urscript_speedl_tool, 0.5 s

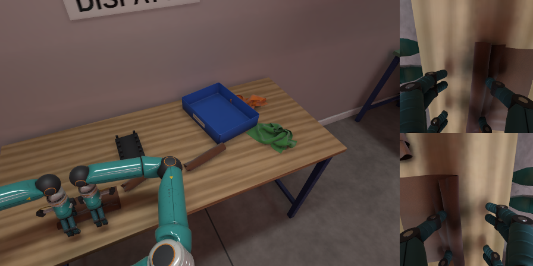R -384 936 445, 4 99 -9, 38 -10 -92, 71, tips 0 -45 145, 12 43 147, -12 42 147. L -480 935 408, 4 99 -10, -39 10 92, 69, tips 0 44 145, 12 -43 147, -12 -43 146. Base. Camera 977, 1 72 69, 100 -1 0

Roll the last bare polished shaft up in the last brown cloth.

speedl(in_tool([0.000, 0.024, -0.007, 0.00, 0.00, 0.00]), a=5) # right
rq_move(115) # right
set_thumb([0.000, 0.003, 0.002]) # right
set_index([0.000, 0.000, 0.000]) # right
set_middle([0.000, 0.000, 0.000]) # right
speedl(in_tool([-0.001, -0.025, -0.006, 0.00, 0.00, 0.00]), a=5) # left
rq_move(114) # left
set_thumb([0.000, 0.000, 0.000]) # left
set_index([0.000, 0.000, 0.000]) # left
set_middle([0.000, 0.000, 0.000]) # left
set_base([0.000, 0.000, 0.000])
